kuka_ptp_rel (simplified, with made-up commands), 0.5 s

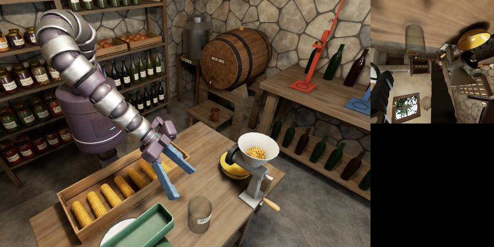R joints -8 14 28 28 -47 -5 -25, 696 76 217, 67 38 -64, -49 87 0, 116. Torso joints 309. Camera 1051 -277 820, -58 54 -60, 68 74 1

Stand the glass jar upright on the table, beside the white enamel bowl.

PTP_REL {A1 1.76, A2 0.21, A3 -2.70, A4 0.29, A5 -2.00, A6 -0.81, A7 5.59}
